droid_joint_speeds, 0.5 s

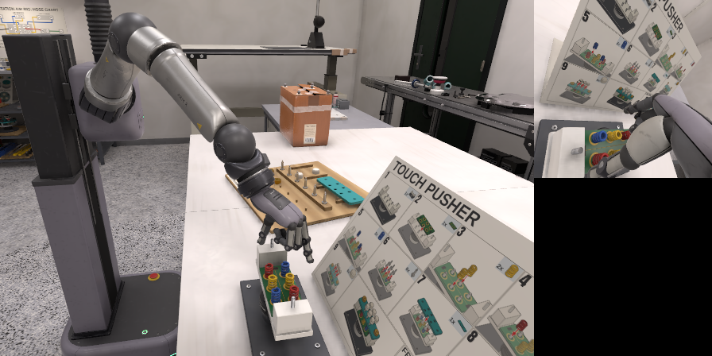R joints 147 44 -36 76 -2 -16 -12, 436 -611 869, 0 0 -100, 73 -69 0, 60, tips 12 -11 103, 13 87 105, 5 37 63, -8 34 55. Torso joints 683. Base. Camera 303 -1099 1220, 18 90 -39, 98 -19 2

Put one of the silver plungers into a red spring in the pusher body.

[0.07, -0.23, -0.05, 0.11, 0.05, -0.07, 0.11, 0.57, -0.002, 0.035, 0.001, -0.002, -0.035, 0.004, 0.000, 0.000, 0.000, 0.000, 0.000, 0.000, 0.000, 0.000, 0.000, 0.000]
